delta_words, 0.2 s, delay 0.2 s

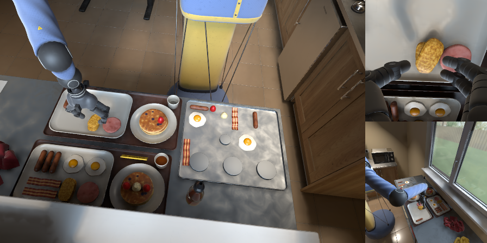R -332 878 519, 1 100 0, 99 -1 -10, 61, tips 0 -42 168, 15 41 169, -15 41 169. Base. Camera 938, 6 86 51, 100 -7 0

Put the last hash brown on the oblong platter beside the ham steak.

R right 4 down 3 away 4 cw 15 close 1t500500500i500500501m500500500 B500500500
